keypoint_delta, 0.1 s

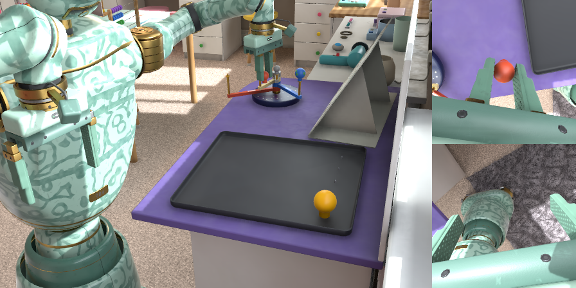R -251 376 633, 0 100 0, -60 0 -80, 110. L 113 487 1333, 3 100 -1, -72 2 -69, 24. Base. Camera 671, -2 47 88, 100 5 0

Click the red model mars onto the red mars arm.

R500500500500500500500500500 L474499551506501513498500494 B500500500
